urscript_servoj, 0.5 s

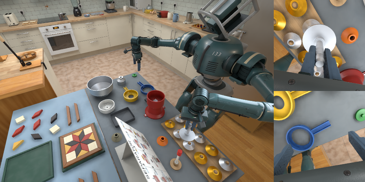R joints 48 71 -31 108 83 -110 40, 400 -402 212, 1 0 -100, -20 -98 0, 110. L joints 92 55 -91 108 -89 89 -82, 444 247 177, 1 0 -100, 71 -70 1, 16. Torso joints 364. Base. Camera 863 500 779, -35 -69 -64, -88 48 -4
servoj([0.8303, 1.2454, -0.5498, 1.8831, 1.4424, -1.9224, 0.6967]) # right
rq_move(0) # right
servoj([1.6049, 0.9650, -1.5936, 1.8801, -1.5599, 1.5613, -1.4382]) # left
rq_move(217) # left
set_torso([0.364])
set_base([0.000, 0.000, 0.0000])

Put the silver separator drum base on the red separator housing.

servoj([0.8298, 1.2464, -0.5491, 1.8834, 1.4433, -1.9217, 0.6963]) # right
servoj([1.6790, 0.6773, -1.5567, 1.8968, -1.4669, 1.6121, -1.1303]) # left
rq_move(237) # left
set_base([0.000, 0.000, 0.0001])
